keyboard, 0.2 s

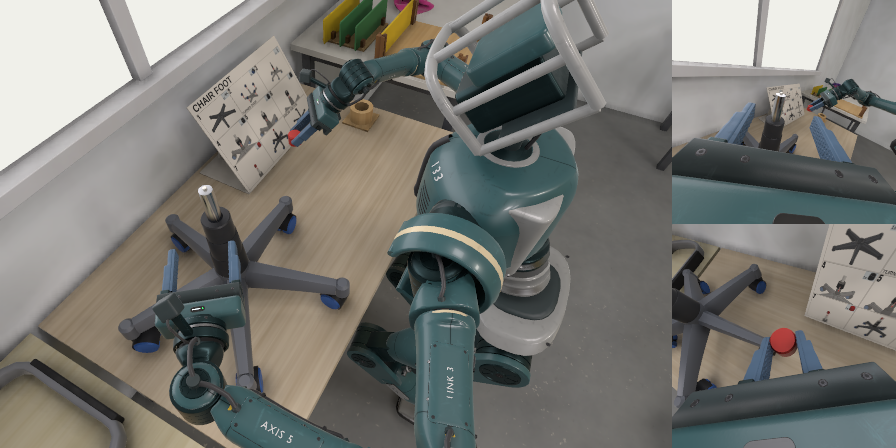R -96 691 814, -69 72 -11, -15 0 99, 33. L -201 536 356, -18 3 98, 98 0 18, 78. Base. Camera 955, 0 79 61, 100 0 0

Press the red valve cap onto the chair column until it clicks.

R> a16 r31 s35 q2 x33
